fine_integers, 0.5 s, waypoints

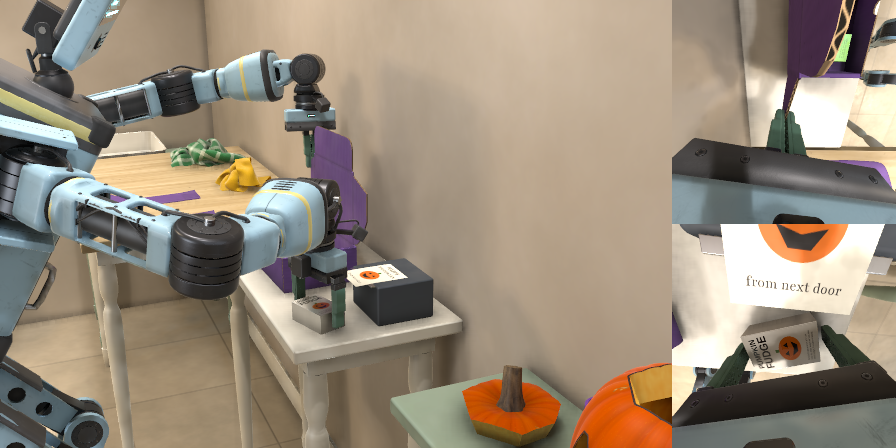R 518 -302 24, 0 0 -100, 30 -95 0, 99. L 670 128 191, -3 -10 -99, -98 21 1, 2. Base. Camera 88 -1473 584, 35 88 -30, 93 -38 -2
51769,-30190,2437,-31027,-4719,-32,9871,66971,12784,19069,19173,-23792,848,174,0,0,0

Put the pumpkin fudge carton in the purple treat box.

51769,-30190,4037,-31069,-4510,-39,7600,67112,12774,19019,19178,-23824,864,45,-11,-4,0
